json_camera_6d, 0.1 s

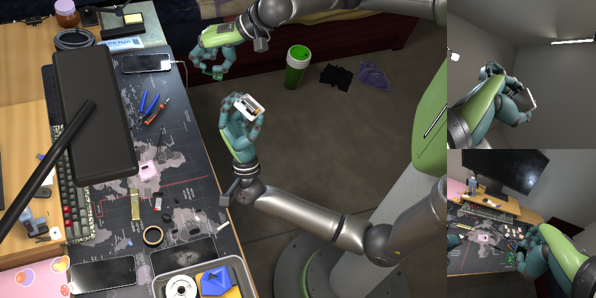R -36 -187 1165, -22 63 74, -97 -22 -10, 5, tips 18 32 107, 19 60 108, 6 44 63, -10 43 56, -22 42 51. L 54 -83 1042, 41 -61 -68, 73 67 -16, 48, tips 15 -18 124, 24 -81 125, 6 -81 125, -10 -43 56, -22 -42 51. Camera 1144, 7 -55 -83
{"right": {"position": [-0.036, -0.187, 1.165], "rotation": [-0.101, 0.745, -0.660, -0.969, -0.223, -0.103], "gripper": 0.005, "thumb": [0.018, 0.032, 0.107], "index": [0.019, 0.060, 0.108], "middle": [0.006, 0.044, 0.063], "ring": [-0.010, 0.043, 0.056], "little": [-0.022, 0.042, 0.051]}, "left": {"position": [0.054, -0.083, 1.042], "rotation": [-0.551, 0.435, -0.713, 0.729, 0.666, -0.158], "gripper": 0.048, "thumb": [0.015, -0.018, 0.124], "index": [0.024, -0.081, 0.125], "middle": [0.006, -0.081, 0.125], "ring": [-0.010, -0.043, 0.056], "little": [-0.022, -0.042, 0.051]}}

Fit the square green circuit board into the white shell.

{"right": {"position": [-0.017, -0.209, 1.124], "rotation": [-0.214, 0.701, -0.680, -0.944, -0.329, -0.042], "gripper": 0.000, "thumb": [0.019, 0.040, 0.103], "index": [0.020, 0.052, 0.104], "middle": [0.006, 0.044, 0.063], "ring": [-0.010, 0.043, 0.056], "little": [-0.021, 0.041, 0.051]}, "left": {"position": [0.054, -0.083, 1.042], "rotation": [-0.551, 0.435, -0.712, 0.729, 0.666, -0.157], "gripper": 0.033, "thumb": [0.018, -0.052, 0.114], "index": [0.022, -0.062, 0.122], "middle": [0.006, -0.063, 0.120], "ring": [-0.011, -0.043, 0.056], "little": [-0.021, -0.041, 0.052]}}
